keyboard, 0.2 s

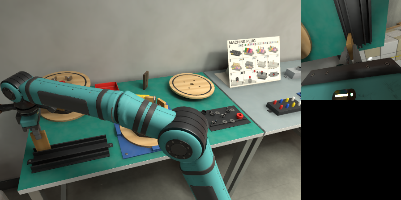R -411 619 576, 0 100 0, 30 0 -96, 13. Camera 728, 3 60 80, 100 -5 0

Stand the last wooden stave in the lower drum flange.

> d26 r20 w9 e5 x13
